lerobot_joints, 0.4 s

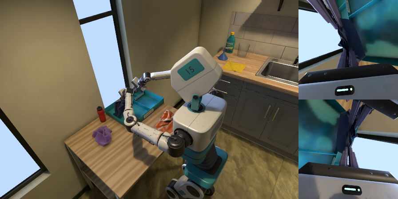R joints 101 23 -103 65 -96 47 -57, 742 -100 200, 63 24 -74, 72 18 67, 5. L joints 87 6 -80 53 58 -60 -47, 747 2 176, 65 -18 -74, -74 9 -67, 9. Torso joints 330. Base. Camera -259 748 1132, 53 -58 -62, -77 -63 -7
{"right_j1.pos": 100.5, "right_j2.pos": 22.7, "right_j3.pos": -102.5, "right_j4.pos": 65.0, "right_j5.pos": -96.1, "right_j6.pos": 47.3, "right_j7.pos": -57.4, "right_grip.pos": 4, "left_j1.pos": 86.7, "left_j2.pos": 5.7, "left_j3.pos": -79.7, "left_j4.pos": 53.1, "left_j5.pos": 57.7, "left_j6.pos": -60.3, "left_j7.pos": -47.2, "left_grip.pos": 7, "t1.pos": 330.3, "forward.pos": 0.0, "left.pos": 0.0, "turn_left.pos": 0.0}

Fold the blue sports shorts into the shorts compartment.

{"right_j1.pos": 98.7, "right_j2.pos": 24.6, "right_j3.pos": -104.6, "right_j4.pos": 69.9, "right_j5.pos": -101.5, "right_j6.pos": 43.9, "right_j7.pos": -51.5, "right_grip.pos": 3, "left_j1.pos": 83.4, "left_j2.pos": 7.9, "left_j3.pos": -81.2, "left_j4.pos": 57.8, "left_j5.pos": 53.5, "left_j6.pos": -58.1, "left_j7.pos": -42.9, "left_grip.pos": 3, "t1.pos": 330.3, "forward.pos": -0.2, "left.pos": 0.0, "turn_left.pos": 0.0}
